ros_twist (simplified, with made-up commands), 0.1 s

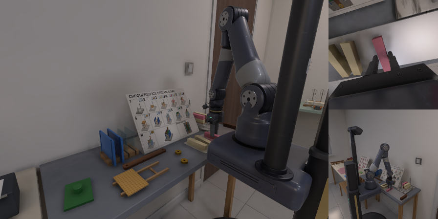R 302 -77 38, -1 0 -100, 16 -99 0, 30. Base. Camera -186 622 385, 78 -57 -25, -59 -81 0

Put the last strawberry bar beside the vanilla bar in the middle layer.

twist: {linear: {x: 0.005, y: 0.001, z: -0.027}, angular: {x: 0.00, y: 0.02, z: 0.01}}
gripper: {position: 0.029}
cmd_vel: {linear: {x: 0.000, y: 0.000}, angular: {z: 0.00}}
